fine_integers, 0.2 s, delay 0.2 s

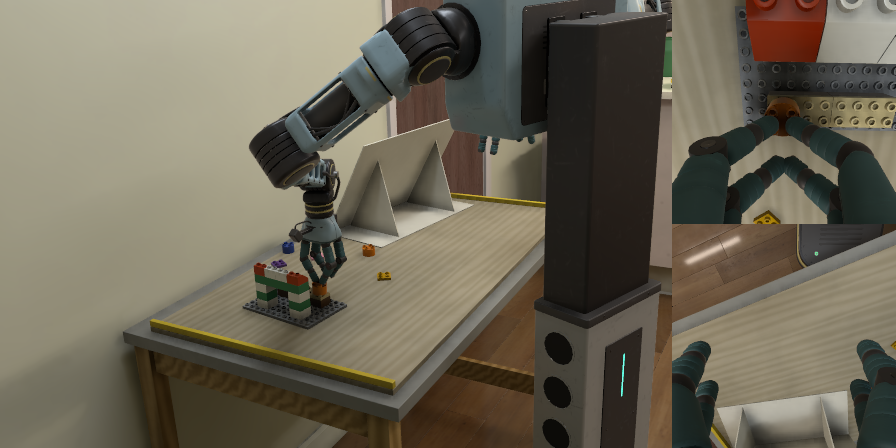R 352 -299 1048, 0 0 -100, 0 100 0, 112, tips 19 -66 131, 19 66 131, -19 66 131, -19 -66 131. L 429 197 843, 0 1 -100, 97 24 0, 5, tips 18 9 132, 19 -12 132, -19 -5 130, -19 6 130. Base. Camera -807 1046 1465, 77 -55 -32, -60 -80 -7
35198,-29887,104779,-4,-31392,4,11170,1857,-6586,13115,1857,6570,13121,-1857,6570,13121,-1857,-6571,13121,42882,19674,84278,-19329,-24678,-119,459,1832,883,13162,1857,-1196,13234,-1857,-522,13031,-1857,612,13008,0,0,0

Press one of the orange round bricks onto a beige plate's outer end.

35211,-29818,104814,-4,-31396,9,11170,1857,-6583,13117,1857,6567,13123,-1857,6567,13123,-1857,-6567,13123,42729,19737,83240,-19377,-24718,-105,42,1831,-709,12364,1857,1314,11932,-1857,1290,12024,-1857,-1193,12007,17,-3,0
